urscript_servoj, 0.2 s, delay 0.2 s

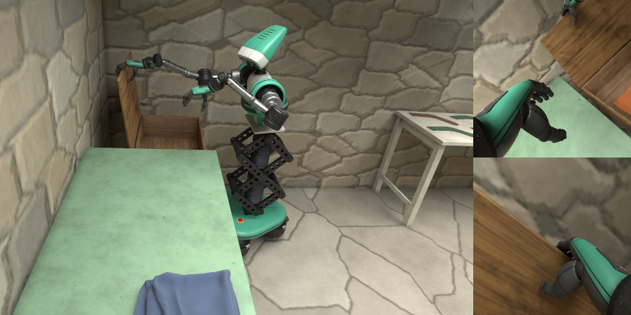R joints 84 8 -36 48 15 -49 25, 824 -131 1129, 55 1 -84, 84 1 55, 54, tips 15 13 124, 21 82 126, 4 81 125, -12 81 122, -28 84 109. L joints 77 87 -45 136 78 -67 38, 442 236 1105, 21 -5 -98, -94 25 -22, 74, tips 15 -2 124, 21 -91 125, 4 -91 125, -13 -93 121, -27 -90 109. Torso joints 242. Base. Camera 615 1967 1750, -21 -86 -47, -98 18 11
servoj([1.4704, 0.1408, -0.6280, 0.8377, 0.2545, -0.8555, 0.4448]) # right
rq_move(113) # right
set_thumb([0.015, 0.013, 0.124]) # right
set_index([0.021, 0.082, 0.126]) # right
set_middle([0.004, 0.081, 0.125]) # right
set_ring([-0.012, 0.081, 0.122]) # right
set_little([-0.028, 0.084, 0.109]) # right
servoj([1.3411, 1.5144, -0.7892, 2.3729, 1.3534, -1.1748, 0.6669]) # left
rq_move(57) # left
set_thumb([0.015, -0.002, 0.124]) # left
set_index([0.021, -0.091, 0.125]) # left
set_middle([0.004, -0.091, 0.125]) # left
set_ring([-0.013, -0.093, 0.121]) # left
set_little([-0.027, -0.090, 0.109]) # left
set_torso([0.242])
set_base([0.000, 0.000, 0.0000])

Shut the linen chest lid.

servoj([1.4639, 0.1426, -0.6283, 0.8462, 0.2486, -0.8579, 0.4556]) # right
rq_move(112) # right
set_ring([-0.012, 0.082, 0.122]) # right
set_little([-0.026, 0.081, 0.109]) # right
servoj([1.3416, 1.5157, -0.7885, 2.3741, 1.3544, -1.1747, 0.6671]) # left
rq_move(58) # left
set_little([-0.028, -0.094, 0.107]) # left
set_base([-0.011, 0.000, 0.0001])
